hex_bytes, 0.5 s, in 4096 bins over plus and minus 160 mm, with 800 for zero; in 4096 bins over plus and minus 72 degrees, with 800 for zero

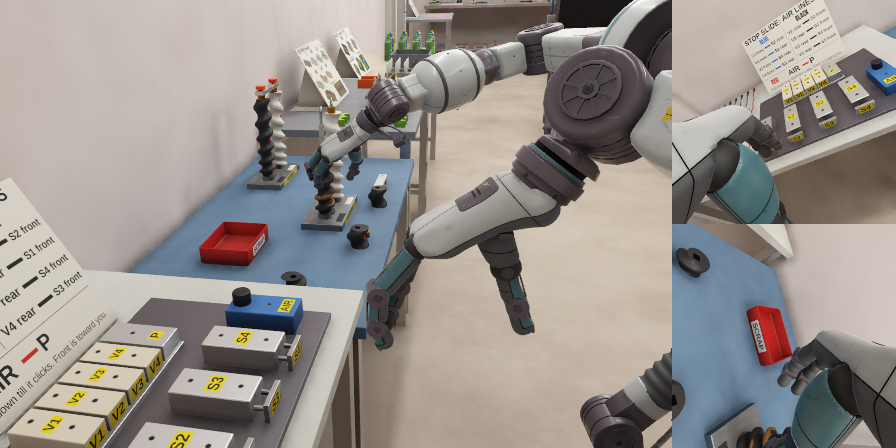R -22 493 1433, -15 86 48, -95 1 -32, 68, tips 21 14 153, 34 102 155, 9 102 154. L 108 335 504, 0 100 0, 100 0 0, 119, tips 22 14 152, 30 -130 154, 6 -130 154. Base. Camera 664, -1 40 92, 100 4 0

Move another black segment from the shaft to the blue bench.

4B8839A1280B8048086E1800800800800800800800800800800800800800800800000800800800800800800800800800800800800
